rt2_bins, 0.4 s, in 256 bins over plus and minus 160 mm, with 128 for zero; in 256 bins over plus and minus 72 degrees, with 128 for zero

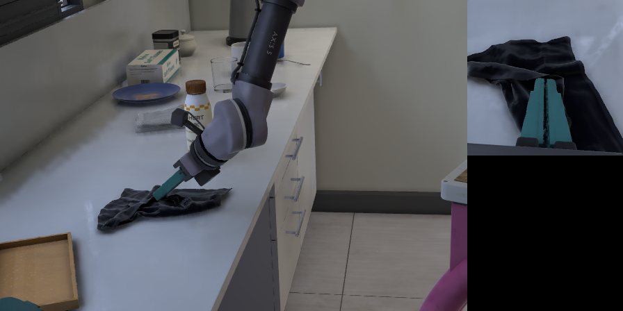R 903 123 853, 76 5 -64, 9 -100 2, 3. Camera -44 1128 1394, 57 -75 -33, -81 -59 -6

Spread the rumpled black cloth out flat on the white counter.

0 116 132 140 128 128 128 238
